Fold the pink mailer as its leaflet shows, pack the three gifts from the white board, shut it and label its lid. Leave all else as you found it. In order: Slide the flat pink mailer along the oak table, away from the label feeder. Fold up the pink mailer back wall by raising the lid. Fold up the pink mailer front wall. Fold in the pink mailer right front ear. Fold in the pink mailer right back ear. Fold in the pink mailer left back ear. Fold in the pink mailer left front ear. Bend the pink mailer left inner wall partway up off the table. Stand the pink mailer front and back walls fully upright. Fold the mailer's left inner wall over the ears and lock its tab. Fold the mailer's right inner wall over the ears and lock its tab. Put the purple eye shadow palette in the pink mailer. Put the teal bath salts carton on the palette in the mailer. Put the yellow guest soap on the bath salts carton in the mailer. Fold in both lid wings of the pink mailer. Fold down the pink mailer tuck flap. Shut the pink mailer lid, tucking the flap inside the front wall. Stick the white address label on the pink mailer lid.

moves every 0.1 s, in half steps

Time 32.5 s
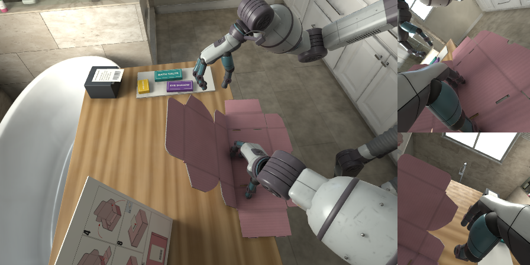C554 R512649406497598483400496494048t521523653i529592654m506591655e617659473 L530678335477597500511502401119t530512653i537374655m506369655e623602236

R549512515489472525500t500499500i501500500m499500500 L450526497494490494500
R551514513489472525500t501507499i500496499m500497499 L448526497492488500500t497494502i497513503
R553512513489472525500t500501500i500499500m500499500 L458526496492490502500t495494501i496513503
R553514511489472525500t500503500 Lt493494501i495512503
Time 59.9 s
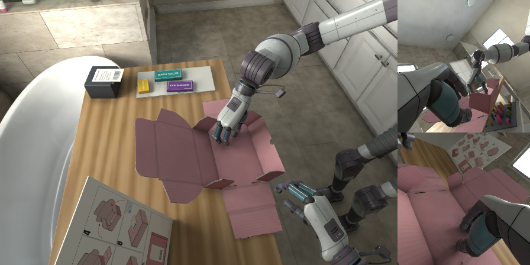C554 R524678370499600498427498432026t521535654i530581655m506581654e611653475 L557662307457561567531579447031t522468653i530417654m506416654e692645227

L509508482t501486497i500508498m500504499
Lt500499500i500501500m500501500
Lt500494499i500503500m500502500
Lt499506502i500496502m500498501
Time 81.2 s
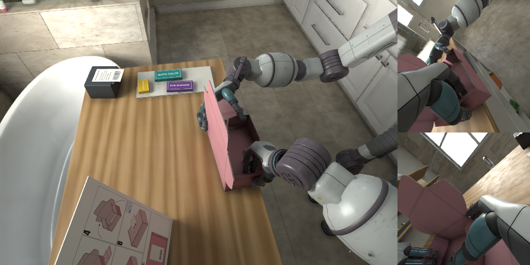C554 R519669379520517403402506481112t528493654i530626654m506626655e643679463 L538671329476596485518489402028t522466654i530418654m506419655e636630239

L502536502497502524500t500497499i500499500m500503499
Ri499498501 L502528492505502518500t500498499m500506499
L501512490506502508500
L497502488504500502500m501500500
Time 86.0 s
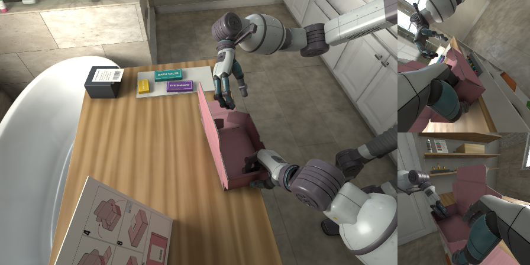C554 R530656393538579452442481421073t521510653i530608655m506600655e620657480 L538675327462592496518504402003t522452651i530428653m506429653e647633234

R503492446515476527500t500504500i500496500m500495500
R505492448517476527500t500504500i500496500m500495500
R505492448517476527500t500504500i500496500m500495500
R505492448517476527500t500504500i500496500m500495500
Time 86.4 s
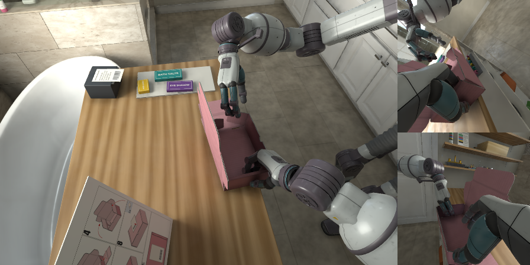C554 R531654383529590467460480410064t521515653i530603655m506594655e613654475 L538675327462592496518504402003t522452651i530428653m506429653e647633234

R505494446515476527500t500504500i500496500m500495500
R503494446515476527500t500504500i500495500m500495500
R503498448515476527500t500504500i500495500m500495500
R503496448517476527500t500504500i500495500m500495500
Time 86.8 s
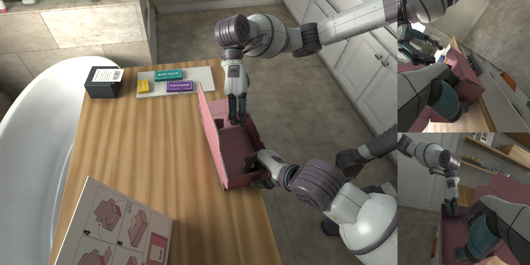C554 R532653373516597481479485403053t521519653i530597655m506588655e606650470 L538675327462592496518504402003t522452651i530428653m506429653e647633234

R503498446517478527500t500504500i500494500m500495500
R501500444515478525500t500505500i500494500m500495500
R498506430511482519500t500505500i500494500m500495500
R493510407t500505500i500494500m500495500
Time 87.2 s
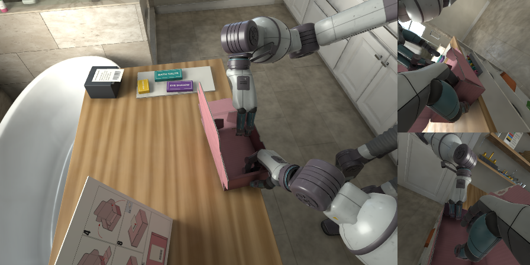C554 R531653362501600493496493400042t521524653i530590655m506582655e600647463 L538675327462592496518504402003t522452651i530428653m506429653e647633234

R490514387t500505500i500494500m500495500
R489516381t500505500i500494500m500495500
R489516381t500505500i500494500m500495500
R488518383t500506500i500493500m500495500
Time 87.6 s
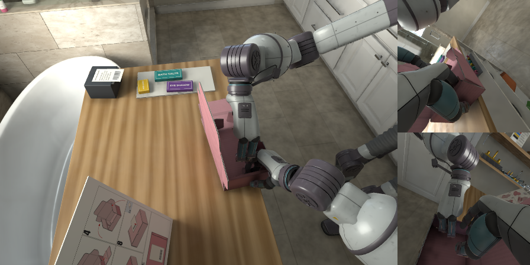C554 R530656339501600494498494400029t522530654i530583655m506576655e594646446 L538675327462592496518504402003t522452651i530428653m506429653e647633234

R489514407t500506500i500493500m500495500
R493508450t500506500i500493500m500495500
R497502488t500506500i500493500m500495500
Rt500506500i500493500m500495500
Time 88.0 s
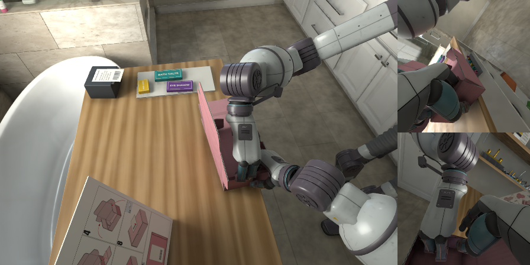C554 R529657327500600494497494400015t522537654i530575655m506570655e592645436 L538675327462592496518504402003t522452651i530428653m506428653e647633234

Rt500506500i500493500m500495500
Rt500506500i500493500m500496500
Rt499506500i500493500
R500506500500498500500t499506499i500495499
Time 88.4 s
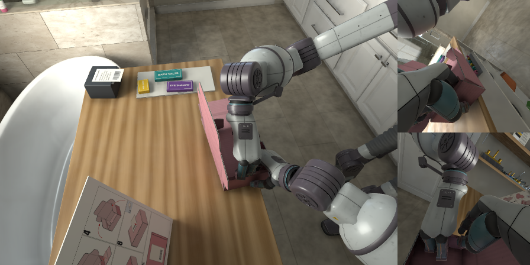C554 R529657327500600493497493400002t522544654i530567656m506565655e592646436 L538675327462592496518504402003t522452651i530428653m506429653e647633234

R502516502500494500500t500506500i500497499
R506528504500490500500t500506500
R504530502t500503500
R500528500t501508497i500494498m500497499
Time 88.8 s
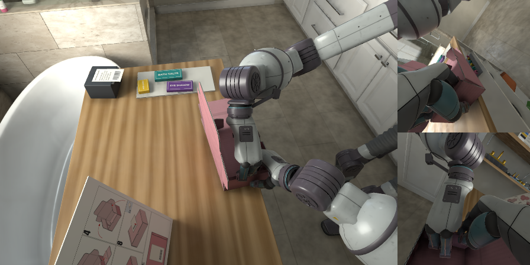C554 R530661328500600493502493400000t521549654i530565655m506563654e593647437 L538675327462592496518504402003t522452651i530428653m506429653e647633234

R498526500t501510496i500492497m500498499
R498534502t501508497i500494498
R498540502t500502499i500498499m500503501 L500514498
R498550502
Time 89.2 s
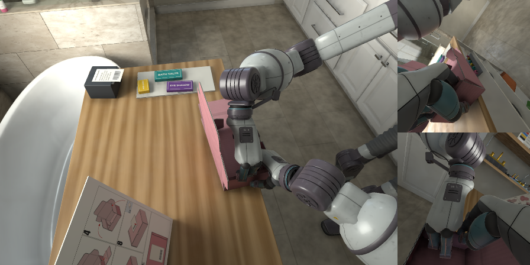C554 R530662327499600492502492400000t521550653i530563654m506560652e594647437 L538675327462592496519504402003t522452651i530428653m506428653e647633234

R498558502
R498564504
R496566506i500501500
Rt500503499i500501500
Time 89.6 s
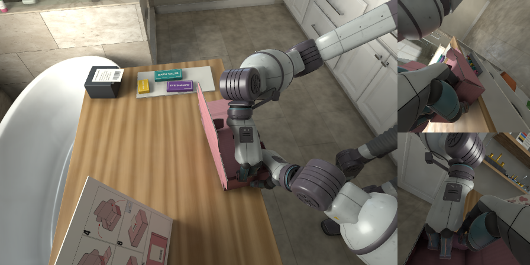C554 R530662327499599490502490401000t521548653i530562654m506559651e594648437 L538675327462592496519504402003t521452651i530428653m506428653e647633234

hold
hold
R498542504
R498518504
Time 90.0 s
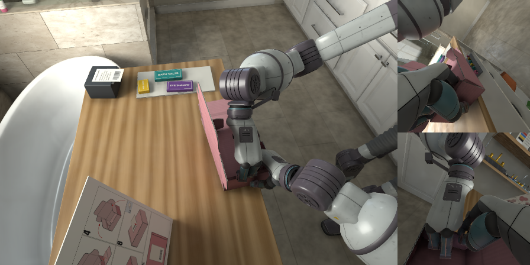C554 R530662327500600491502491400000t521549653i530564654m506560651e594648437 L538675327462592496519504402003t521452651i530428653m506428653e647633234

R498494504
R497470510502500500500t500502499
R497452546490504501500t500497500i500503501m499506502
R499448588478508503500t500489500i500512501m499513501
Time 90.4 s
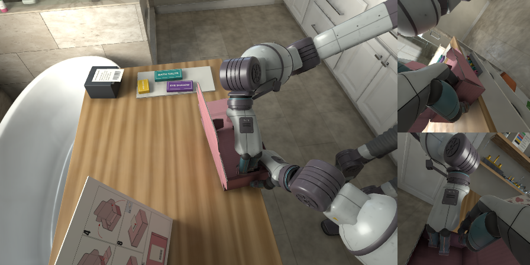C554 R529655333499599488500488401000t521548652i530566655m506565654e593647439 L538675327462592497518504402003t522452651i530428653m506428653e647633234

R507464619472510502500t500485500i500510499m500514500 L502512500
R517472623470508502500t500487500i500515500m500514500 L500510500
R525482622470508502500t500492501i500509500 L500508500
R531488620470510502500 L502506498500502498500
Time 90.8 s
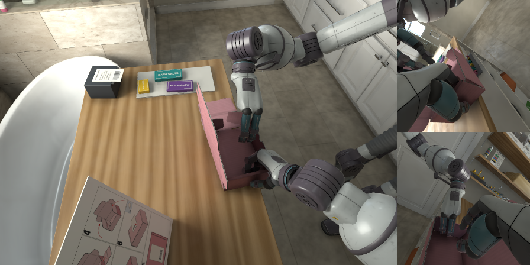C554 R533649356495595468495468406027t521534653i530581655m506581654e606655461 L538675327462593496518504402003t522452651i530428653m506429653e647633234

R533496620470510502500t501500501 L502506498500504498500
R535500622470508502500 L500506498500508498500
R537510620470508502500 L498506496500510500500
R537520620470510502500 L498506496500510500500
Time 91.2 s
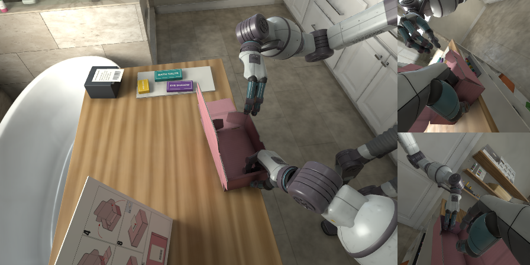C554 R540648379490585449490448415027t521534654i530582655m506582654e627663479 L537675326462593499513504401003t523452651i530428653m506429653e647633234

R537528618470510502500 L500506496500510500500
R536534616470508502500 L500506498498508498500
R532548612470508502500 L500508498498506498500
R526566606470510502500 L498512498
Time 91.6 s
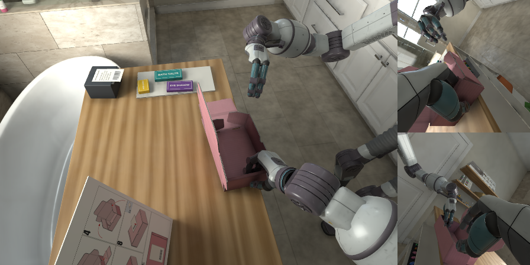C554 R546654401484573433487431429027t521534654i530582655m506582654e651670487 L537675326463593500508503400003t523452651i530427653m506430653e646632234

R517586591470510502500 L500514498t502478491m501507497
R508596571470508502500 L500516498500500500500
R500572540480506501500
R497534516
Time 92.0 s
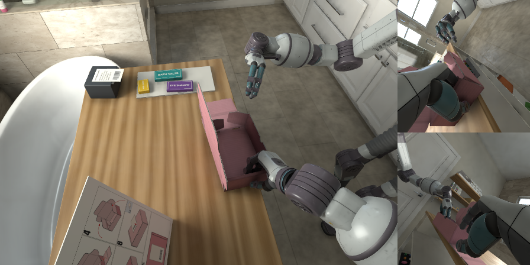C554 R548668412479559422485420443027t521534654i530582655m506582654e667678481 L537675326462593500508504400003t523452651i530427653m507429653e646632234

R498506502
hold
hold
R476500471506490498500t500497500i500503500m500503501
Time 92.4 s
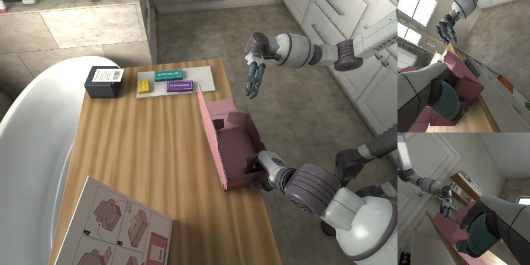C554 R548668412480560423484420442027t521534654i530582655m506582654e667678481 L538675326462593500508504400003t523452651i530427653m507429653e646632234

R453496441510482499500t500493500i500506500m500507501
R438492422512476499500t500492500i500508500m500508501
R438496422512478499500m500506500
R440494425512478499500
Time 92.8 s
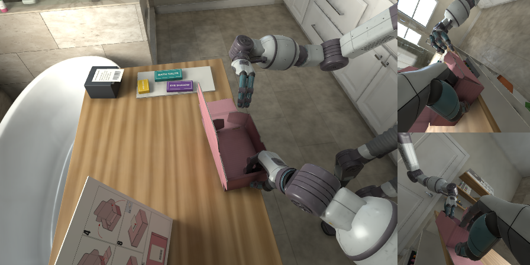C554 R537667398492566426494425434042t521527654i530590655m506590655e647674477 L538675326462593500508504400003t523451651i530427653m507429653e646632234

R444494427512478499500
R452494431514478499500
R464496434514478499500
R477498437514478501500
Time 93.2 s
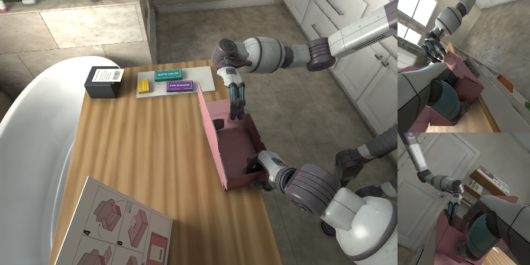C554 R529667384504573432504431427043t521526654i530590655m506590655e627668470 L538675326462593500508504400003t523451651i530427653m507429653e646632234

R492500435514480501500
R509502438514482503500
R525504443512486503500
R541504454506490500500
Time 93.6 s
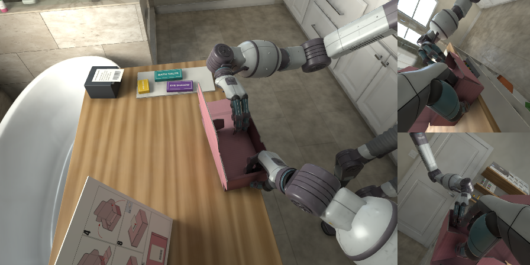C554 R532667373511579439514438423044t521526654i530590655m506590655e619664464 L538675326462593500508504400003t523451651i530427653m507429653e646632234

R546504465 Lt501478491
R531504480500500500500t500500499
hold
hold
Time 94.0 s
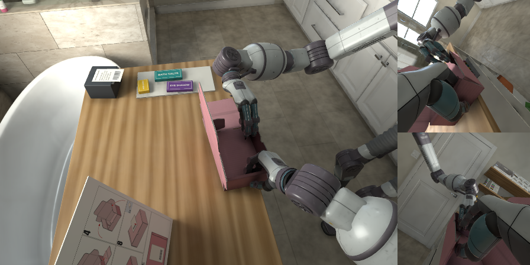C554 R538667369511579440515439423044t521525653i530590655m506590655e622667464 L538675326462593501508504400003t523451651i530427653m507429653e646632234

R498502500
hold
R504502500500502498500
R510502499500506498500
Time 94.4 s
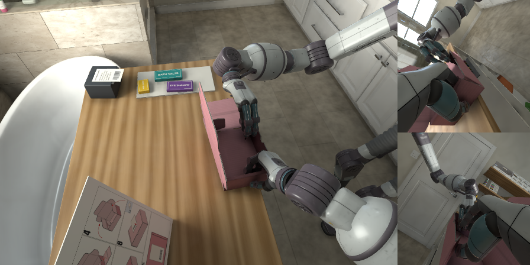C554 R539667369511579439514438422044t521525653i530590655m506590655e622667464 L538675326462593501508504400003t523451651i530427653m507429653e646632234

R518502499500508500500
R520502497500510500500t501501501
R520502497500510500500
R520502497500512500500
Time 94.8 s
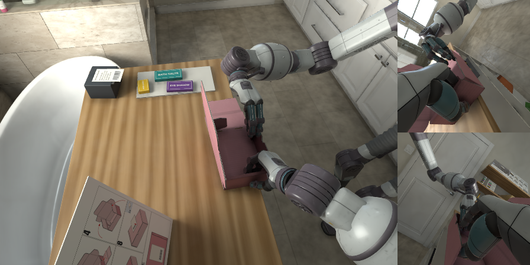C554 R543667369507579439509439422044t521525653i530590655m506590655e628670466 L538675326462593501508504400003t522451651i530427653m507429653e646632234

R499500510500510500500t502501500
R462500534
R442498563494508500500
R457498586486520499500
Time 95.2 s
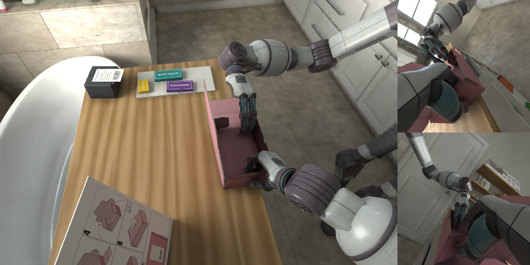C554 R536667377503577437504437423043t522526653i530590655m506590655e629669469 L538675326462593501507504400003t522451651i530428653m507428653e646632234

R491504598480528499500t499504500i500496500m500496500
R510506605480526501500t499505500i500495500m500495500
R524510604482522503500i500495500m500495500
R539512598484522503500t500504500i500494500m500494500
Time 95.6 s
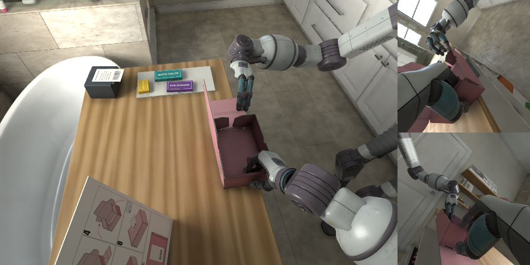C554 R538667397490568427492427432034t521531653i530585655m506585655e644674476 L538675326462593501507504400003t522451651i530428653m507428653e646632234

R555514591484522503500t500503499i500497499m500498499
R563514588484522503500t501512497i499492498m500496498e621522527
R552512567486516501500t500502500i500499500m500499500
R528508534t500505499i500496500m500497500
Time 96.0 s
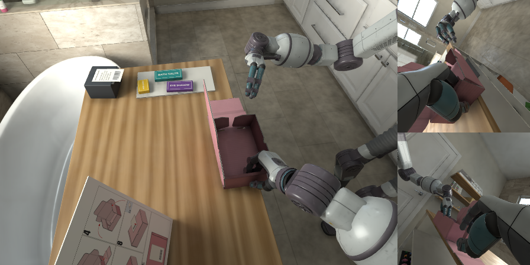C554 R549669413479560423484420442023t522538652i530580654m506582654e667678481 L538675326462592501508504400003t522451651i530428653m507428653e646632234

R506504506498502500500t501511497i500492498m500495499
Rt500499500i499500500m501500500
Rt499494502i500504501m500502501
R496506500
